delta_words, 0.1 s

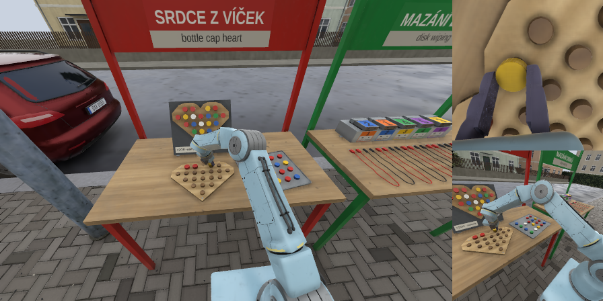R -82 614 655, 23 94 26, 77 -1 -64, 30. Base. Camera 658, 0 62 79, 100 0 0

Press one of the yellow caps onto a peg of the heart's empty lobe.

R down 12 close 29
